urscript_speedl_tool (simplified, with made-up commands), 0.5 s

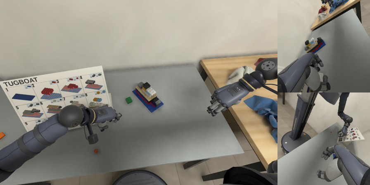R 343 493 279, 0 100 0, -95 0 -32, 43, tips 15 18 125, 24 75 125, 6 76 126, -10 40 66, -21 39 59. L -127 580 254, 1 100 1, -78 2 -63, 19, tips 17 -21 106, 17 -67 107, 6 -44 74, -10 -40 66, -22 -39 59. Base. Camera 666, 0 79 61, 100 0 0

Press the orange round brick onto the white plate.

right: speedl(in_tool([0.000, 0.000, 0.000, 0.00, 0.00, 0.00]), a=5)
right: rq_move(141)
right: set_thumb([0.000, 0.000, 0.000])
right: set_index([0.000, 0.000, 0.000])
right: set_middle([0.000, 0.000, 0.000])
right: set_ring([0.000, 0.000, 0.000])
right: set_little([0.000, 0.000, 0.000])
left: speedl(in_tool([0.048, 0.185, 0.055, -0.02, -0.01, -0.04]), a=5)
left: rq_move(213)
left: set_thumb([0.001, -0.010, 0.000])
left: set_index([0.000, 0.000, 0.003])
left: set_middle([0.000, 0.000, 0.000])
left: set_ring([0.000, 0.000, 0.000])
left: set_little([0.000, 0.000, 0.000])
set_base([0.000, 0.000, 0.000])
